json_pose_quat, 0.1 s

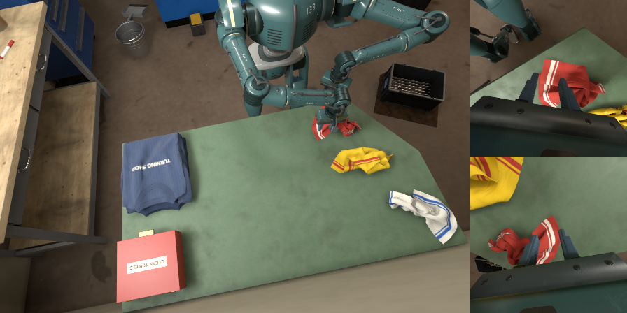R 420 109 900, 0 1 -100, -10 -100 -1, 38. L 269 178 905, 0 1 -100, 67 74 1, 39. Base. Camera 872 -294 1843, -39 -1 -92, 18 98 -8
{"right": {"position": [0.420, 0.109, 0.900], "rotation": [0.004, -0.999, 0.049, -0.002], "gripper": 0.038}, "left": {"position": [0.269, 0.178, 0.905], "rotation": [0.000, -0.360, -0.933, -0.005], "gripper": 0.039}, "base": [0.000, 0.000, 0.000]}

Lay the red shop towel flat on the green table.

{"right": {"position": [0.419, 0.108, 0.891], "rotation": [0.004, -0.999, 0.034, -0.002]}, "left": {"position": [0.269, 0.178, 0.895], "rotation": [0.000, -0.358, -0.934, -0.004]}}
